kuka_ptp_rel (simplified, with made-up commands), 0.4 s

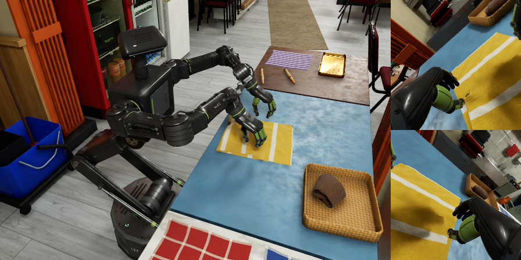R joints 106 20 -97 101 64 -81 85, 529 -15 865, 6 0 -100, 100 -2 6, 34, tips 15 22 124, 21 71 125, 4 72 125, -12 72 121, -28 74 109. L joints 97 52 -86 113 62 -79 63, 524 199 864, 5 1 -100, -100 -1 -5, 34, tips 15 -22 125, 21 -71 126, 4 -71 125, -13 -72 122, -27 -74 109. Torso joints 231. Base. Camera 718 -1064 1661, -32 75 -58, 93 37 -3

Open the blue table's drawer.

R: PTP_REL {A1 0.04, A2 0.02, A3 0.02, A4 0.11, A5 0.00, A6 -0.06, A7 0.07}
R: GRIP(34.6)
L: PTP_REL {A1 0.03, A2 -0.03, A3 0.02, A4 0.09, A5 -0.01, A6 -0.08, A7 0.10}
L: GRIP(34.0)
SET_base({forward -65.6, left 18.8, turn_left -0.11})
